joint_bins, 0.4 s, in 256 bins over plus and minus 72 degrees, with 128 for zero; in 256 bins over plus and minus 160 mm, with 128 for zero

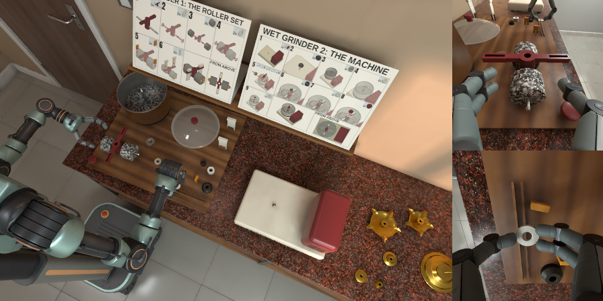R joints -5 28 102 31 -96 3, 390 -356 55, -1 6 -100, 100 5 -1, 24, tips 0 -23 130, 12 18 131, -12 18 131. L joints 3 6 86 69 -89 0, 438 64 115, 2 -89 -45, -100 -2 0, 88, tips 0 53 146, 12 -52 147, -12 -52 147. Torso joints 780. Base. Camera 165 -695 1300, 35 16 -92, 41 -91 0

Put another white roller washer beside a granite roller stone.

146 126 103 163 128 120 18 128 128 128 128 128 128 128 128 128 128 128 129 128 128 128 179 128 128 128 128 128 128 128 128 128 128 128 128 128
